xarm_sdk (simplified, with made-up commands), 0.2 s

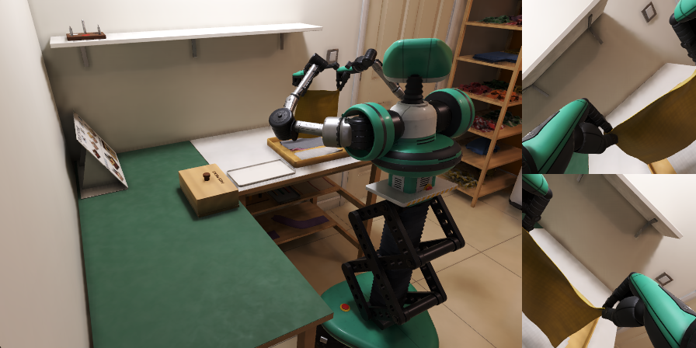R 575 -110 356, 26 0 -97, 96 13 26, 0, tips 12 40 125, 17 50 125, 6 45 63, -10 43 56, -22 41 51. L 578 106 357, 25 0 -97, -96 13 -25, 0, tips 16 -40 126, 16 -52 126, 6 -45 63, -10 -43 56, -22 -42 51. Base. Camera -812 1049 815, 78 -41 -47, -46 -89 0
right.set_servo_cartesian([575.2, -109.7, 356.1, 165.1, 2.1, 97.0])
right.set_gripper_position(0)
right.move_thumb(12.5, 40.5, 125.4)
right.move_index(16.8, 50.1, 125.2)
right.move_middle(6.4, 44.9, 62.7)
right.move_ring(-9.9, 43.1, 55.9)
right.move_little(-21.5, 41.3, 50.9)
left.set_servo_cartesian([577.8, 105.9, 357.2, -165.7, 2.0, -97.3])
left.set_gripper_position(0)
left.move_thumb(16.2, -39.8, 125.5)
left.move_index(16.5, -51.8, 125.7)
left.move_middle(6.4, -45.0, 62.7)
left.move_ring(-10.4, -42.6, 55.9)
left.move_little(-21.8, -41.6, 50.9)
base.move(0.0, 0.0, 0.0)

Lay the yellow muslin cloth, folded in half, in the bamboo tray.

right.set_servo_cartesian([575.5, -108.9, 356.1, 165.2, 2.2, 97.0])
right.set_gripper_position(3)
right.move_thumb(16.9, 62.2, 117.4)
right.move_index(20.2, 32.4, 118.1)
right.move_middle(6.4, 44.6, 62.8)
right.move_ring(-10.0, 43.4, 55.6)
right.move_little(-21.1, 41.3, 50.9)
left.set_servo_cartesian([577.9, 106.9, 357.4, -165.6, 1.9, -97.3])
left.move_thumb(16.7, -61.5, 116.7)
left.move_index(20.3, -32.9, 118.0)
left.move_middle(6.4, -45.0, 62.6)
left.move_ring(-10.1, -42.3, 56.0)
left.move_little(-21.2, -40.8, 51.2)
base.move(1.9, -2.9, -1.8)
